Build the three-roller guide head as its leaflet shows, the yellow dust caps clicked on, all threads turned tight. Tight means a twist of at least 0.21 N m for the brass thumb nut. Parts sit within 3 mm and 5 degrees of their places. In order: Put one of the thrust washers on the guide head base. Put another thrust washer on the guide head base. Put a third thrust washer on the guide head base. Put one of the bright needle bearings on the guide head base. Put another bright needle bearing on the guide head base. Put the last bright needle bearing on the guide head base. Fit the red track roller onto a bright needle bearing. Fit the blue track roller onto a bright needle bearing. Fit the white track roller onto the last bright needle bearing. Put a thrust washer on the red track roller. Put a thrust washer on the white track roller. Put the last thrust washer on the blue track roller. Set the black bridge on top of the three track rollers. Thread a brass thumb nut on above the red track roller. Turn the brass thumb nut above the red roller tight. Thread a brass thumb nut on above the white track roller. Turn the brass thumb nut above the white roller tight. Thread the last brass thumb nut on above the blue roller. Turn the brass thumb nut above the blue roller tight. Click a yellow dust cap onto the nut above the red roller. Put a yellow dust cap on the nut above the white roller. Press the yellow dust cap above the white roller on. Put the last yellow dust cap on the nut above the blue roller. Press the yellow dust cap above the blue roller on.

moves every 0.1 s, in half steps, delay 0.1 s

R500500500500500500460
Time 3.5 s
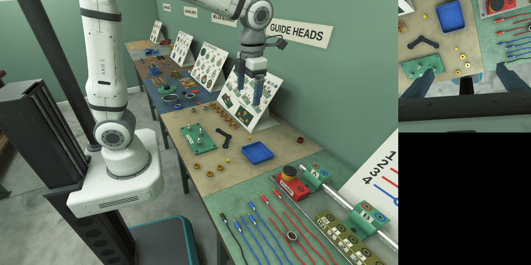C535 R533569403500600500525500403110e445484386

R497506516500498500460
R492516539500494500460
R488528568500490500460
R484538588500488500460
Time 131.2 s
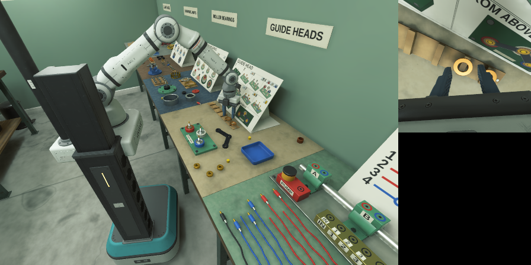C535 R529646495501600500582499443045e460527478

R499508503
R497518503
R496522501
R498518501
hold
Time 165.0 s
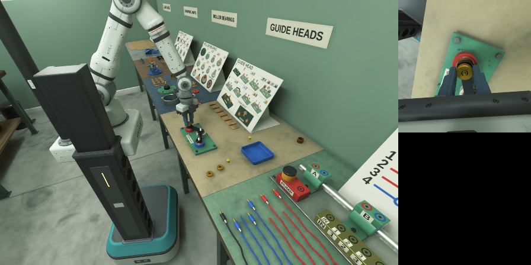C535 R475640469500600500580500560027e433498464

R500500500500614500500
R500500500500614500500
R500500500500612500500
R500500500500612500500
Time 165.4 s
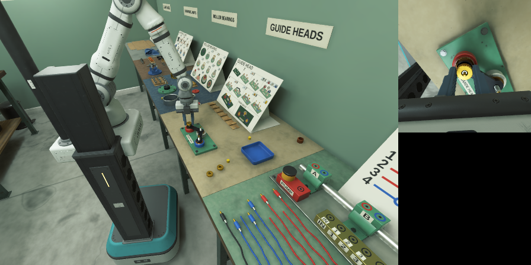C535 R475640469500600500598500480027e433498464

R500500500500614500500
R500500500499614498500
R500500500499612498500
R499500498500612500500
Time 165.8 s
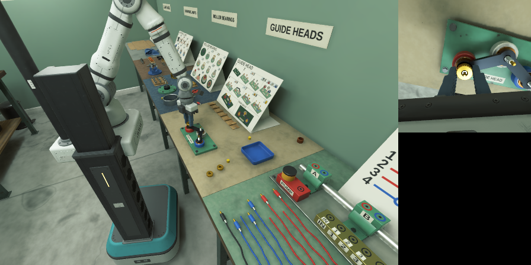C535 R475640469500600500551500414027e433498464

R499500498500612500500
R499500498500614500500
R499500498500614500500
R499500498500612500500
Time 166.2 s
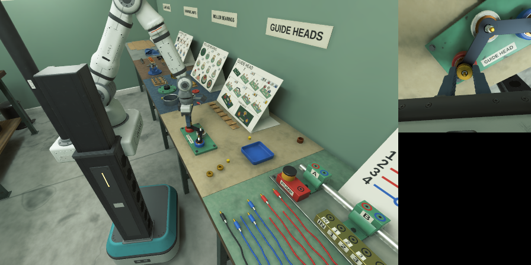C535 R475640469500600500471500404027e433498464

R499500498500612500500
R499500498500614500500
R499500498500614500500
R499500498500612500500
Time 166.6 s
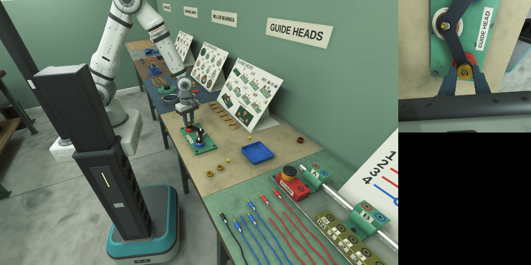C535 R475640469500600500409500458027e433498464

R499500498500612500500
R499500498500612500500
R499500498500612500500
R499500498500614500500
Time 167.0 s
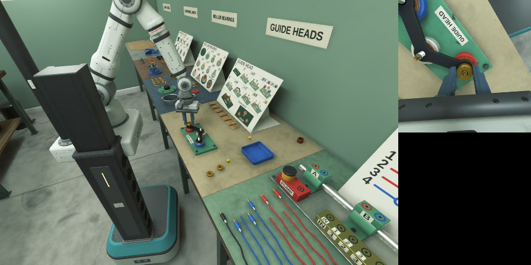C535 R475640469500600500407500538027e433498464

R499500498498614501500
R499500498498604501510
R499500498500566500506
hold
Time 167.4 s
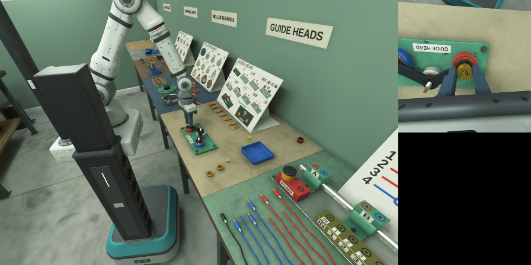C535 R475640469500600500460500592028e433499464

hold
hold
hold
hold
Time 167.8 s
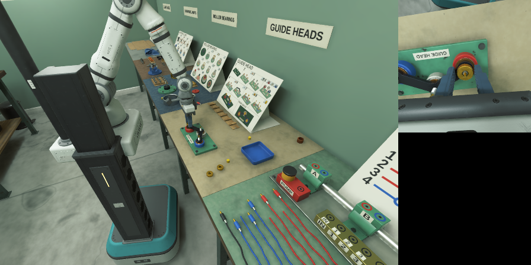C535 R475640469500600500464500593033e433499464

hold
R501500502500456500500
R500500500500410500500
R500500500500390500500
R500498500500388500500
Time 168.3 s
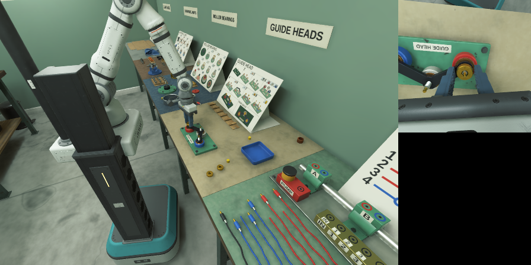C535 R475641469500600500429500570033e433499464

R500498500500388500500
R500500500500388500500
R500500500500388500500
R500500500500388500500
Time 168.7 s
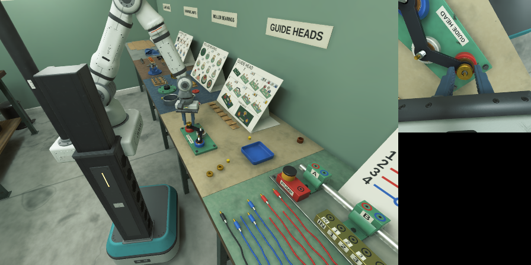C535 R475640469500600500400500495033e433498464

R500500500500388500500
R500500500500388500500
R500500500500388500500
R500500500500388500500
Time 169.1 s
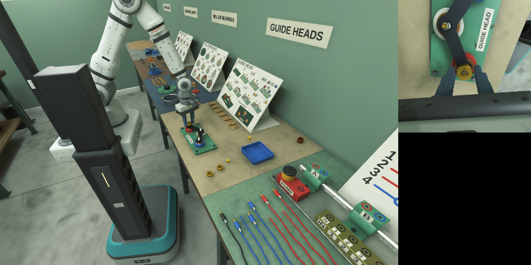C535 R475640469500600500436500423033e433498464

R500500500498388501500
R500500500498386501500
R498500501500386500500
R500500500501388502500
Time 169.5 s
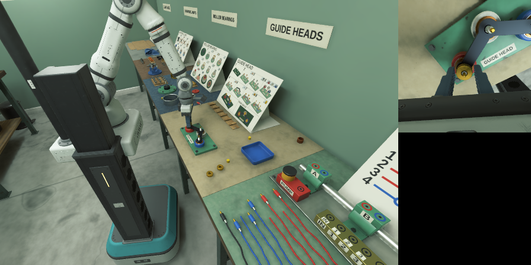C535 R475641469500600500514500401033e433498464

R500498500500388500500
R500500500500388500500
R500500500500388500500
R500500500500388500500
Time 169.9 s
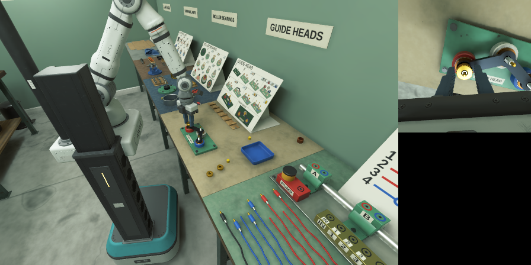C535 R475641469500600500583500444033e433499464

R500500500500388500500
R500500500500388500500
R500498500500388500500
R500500500500388500500
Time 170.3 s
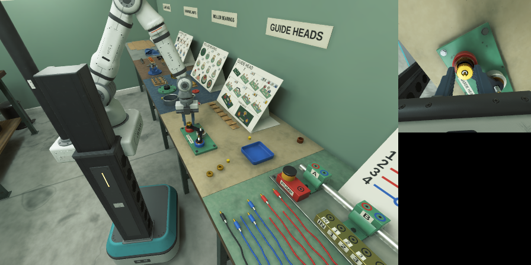C535 R475641469500600500597500523033e433498464

R500500500500388500500
R500500500500388500500
R500500500500388500500
R500500500500396500500
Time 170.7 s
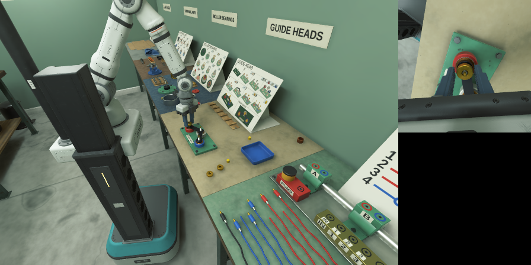C535 R475640469500600500549500587033e433499464

R500500500500434500500
R500498500500476500500
R500498500500496500500
R500500500500500500483
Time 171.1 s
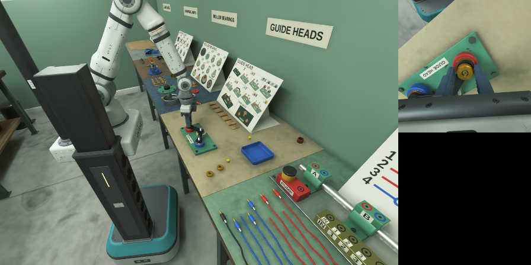C535 R475640469500600500511500599033e433498464

hold
hold
hold
hold
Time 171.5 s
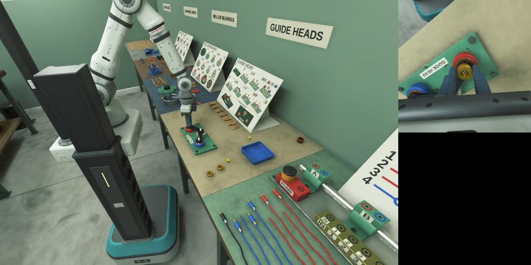C535 R475640469500600500511500599027e433499464

hold
R499500498500546500500
R499500498500592500500
R499500498499612498500
R499500498499614498500
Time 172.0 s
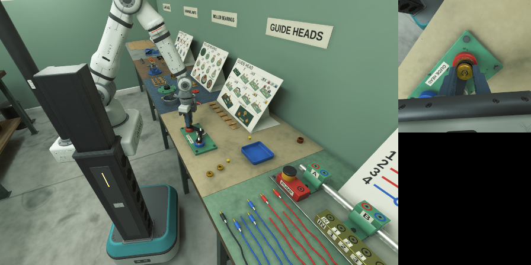C535 R475640469500600500551500586027e433498464

R500500500500614500500
R500500500500614500500
R500500500500614500500
R500500500500614500500
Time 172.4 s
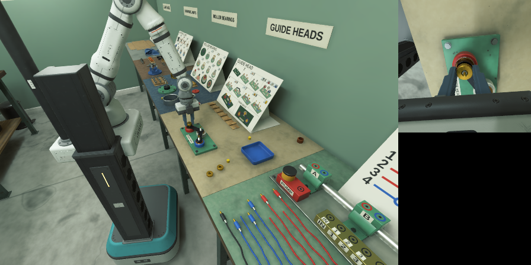C535 R475641469500600500598500519027e433499465

R500500500500612500500
R500500500500612500500
R500500500500614500500
R500500500500614500500
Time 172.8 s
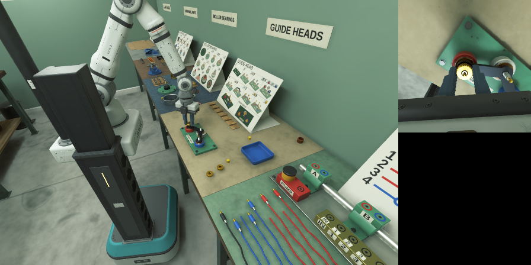C535 R475641469500600500580500440027e433499464

R500500500499612498500
R500500500499612498500
R500500500500612500500
R500500500500612500500
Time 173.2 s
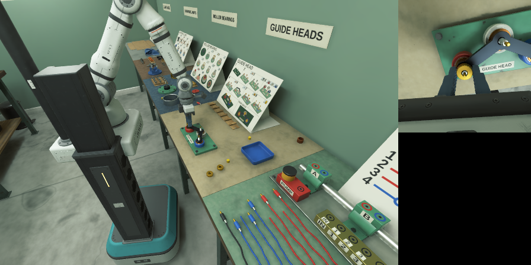C535 R475641469500600500510500400027e433499464

R499500498500614500500
R499500498500614500500
R499500498500612500500
R499500498500612500500
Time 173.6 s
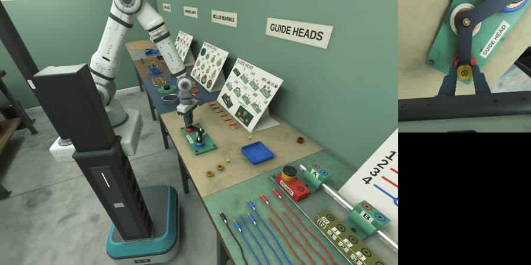C535 R475641469500600500433500426027e433499464

R499500498500614500500
R499500498500614500500
R499500498500612500500
R499500498500612500500
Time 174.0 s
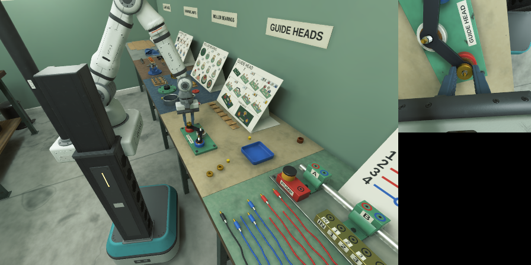C535 R475641469500600500400500500027e433499464

R499500498500614500500
R499500498500614500500
R499500498498612501500
R499500498498604501510
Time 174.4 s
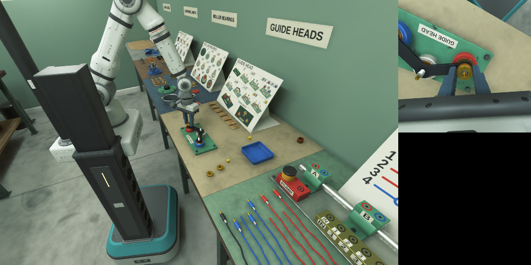C535 R475641469500600501433500574027e433499464

R499500498500566500506
R499500498499526498500
hold
hold
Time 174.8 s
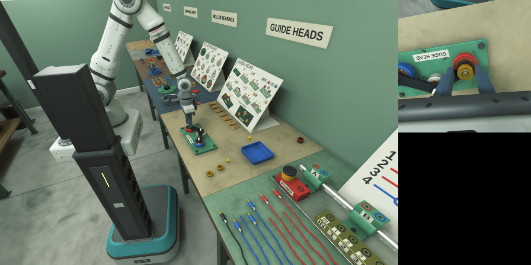C535 R475641469501600500468500595033e433499464

hold
hold
R500500500501452502500
R500500500501406502500
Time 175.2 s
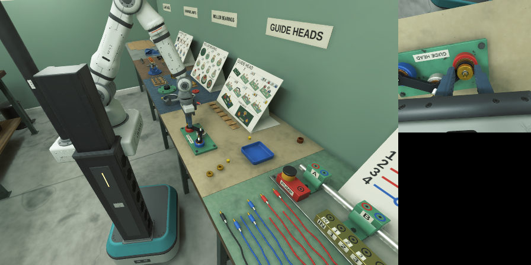C535 R475641469500600500455500589033e433499464

R500500500500390500500
R500498500500388500500
R501498502500388500500
R500500500500388500500
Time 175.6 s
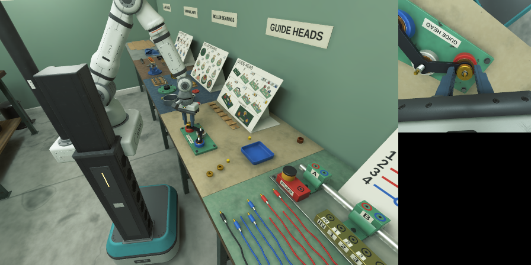C535 R475641469500600500404500528033e433499464

R500500500500388500500
R500500500500388500500
R500500500500386500500
R498500501500386500500
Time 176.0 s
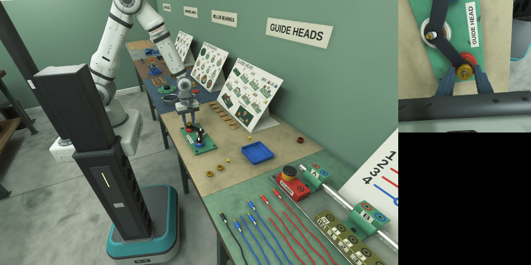C535 R475641469500600500415500448033e433499464

R500500500500388500500
R500500500500388500500
R500500500498388501500
R500500500498388501500
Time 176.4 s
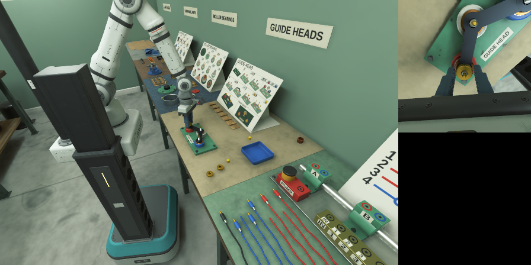C535 R475641469501600500481500402033e433499464

R500500500501388502500
R500500500501388502500
R500498500500386500500
R500498500500386500500
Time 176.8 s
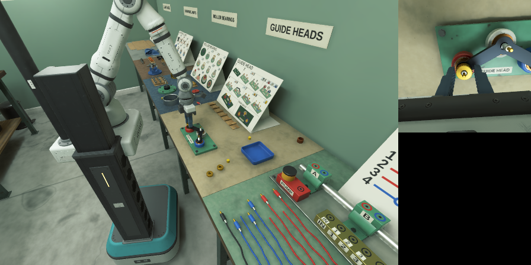C535 R475641469500600500560500420033e433499464

R500500500500388500500
R500500500500388500500
R500500500500388500500
R500500500500388500500
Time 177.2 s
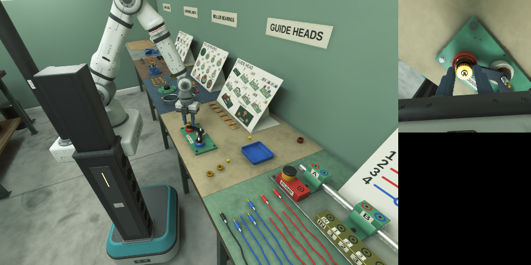C535 R475641469500600500600500491033e433499464

R500500500500388500500
R500500500500386500500
R500500500500386500500
R500500500500388500500
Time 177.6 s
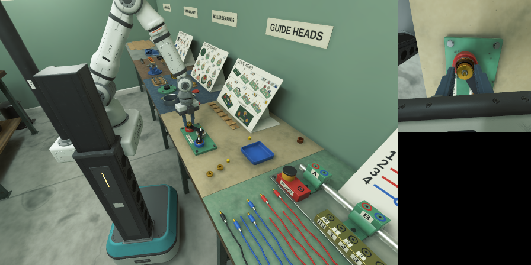C535 R475641469500600500573500568033e433499464

R500500500500388500500
R500500500500396500500
R500500500500434500500
R500500500500474500500
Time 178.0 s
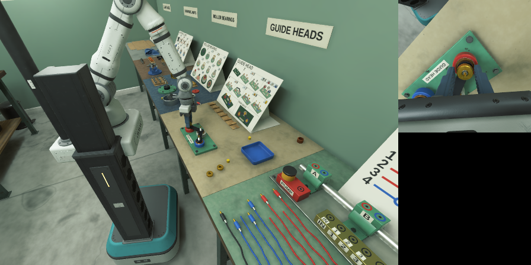C535 R475641469500600500513500599033e433499464

hold
R500498500500500500484
hold
hold
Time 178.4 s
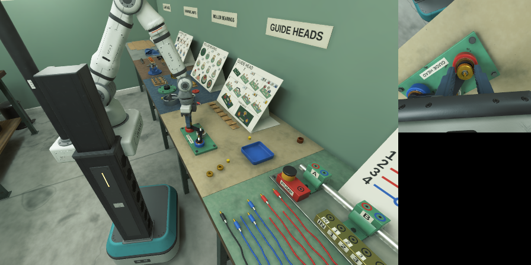C535 R475641469500600500511500599032e433499464

hold
hold
hold
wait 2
R499500498500548500500
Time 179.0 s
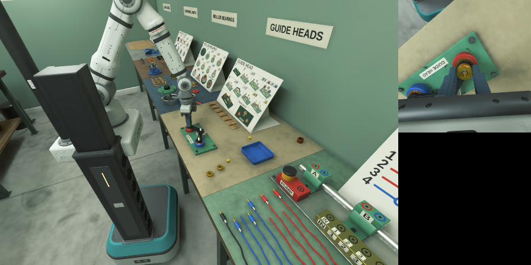C535 R475641469500600500511500599027e433499464

R499500498500594500500
R499500498500612500500
R499500498500612500500
R500500500500614500500
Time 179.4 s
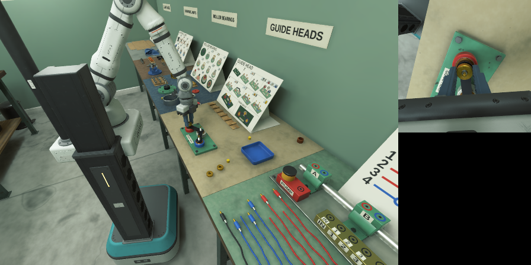C535 R475641469500600500575500566027e433499464

R500500500500614500500
R500500500500614500500
R500500500500614500500
R500500500500612500500
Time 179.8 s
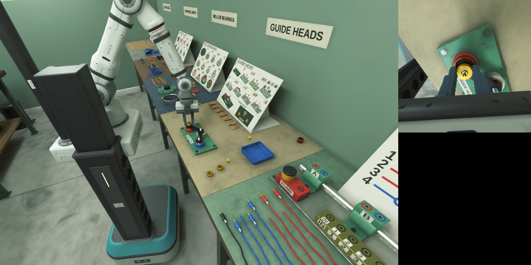C535 R475641469500600500599500487027e433499464

R500500500500612500500
R500500500500612500500
R500500500500614500500
R500500500500614500500
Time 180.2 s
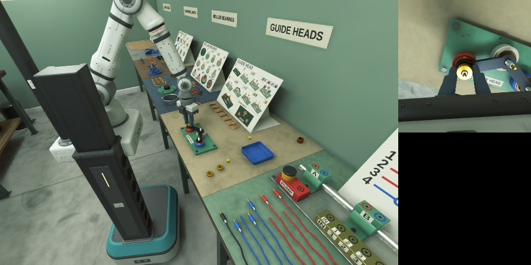C535 R475641469500600500557500418027e433499464

R500500500500612500500
R500500500500612500500
R500500500500612500500
R499500498498614501500
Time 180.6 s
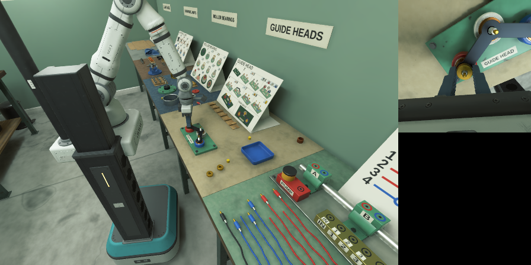C535 R475641469500600500478500402027e433499464

R499500498498614501500
R499500498500612500500
R499500498500612500500
R499500498500612500500
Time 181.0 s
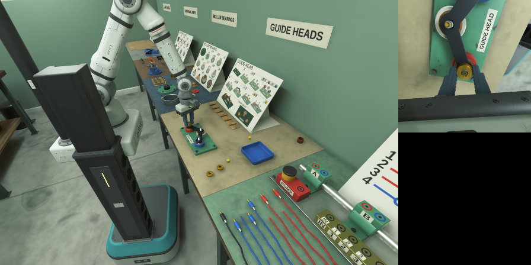C535 R475641469500600500413500451027e433499464

R499500498500612500500
R499500498500614500500
R499500498500614500500
R499500498500612500500
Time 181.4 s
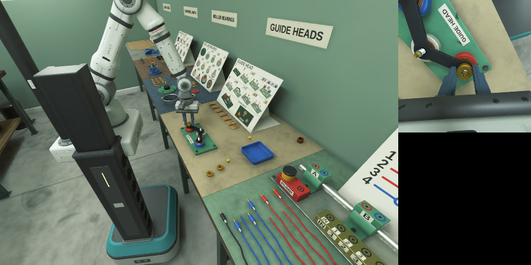C535 R475641469500600500405500532027e433499464

R499500498500612500500
R499500498500612500500
R499500498500606500510
R499500498500568500506
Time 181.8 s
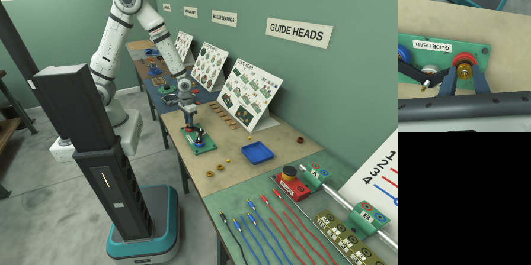C535 R475641469500600500458500591027e433499464

hold
hold
hold
hold
R500500500498454501500
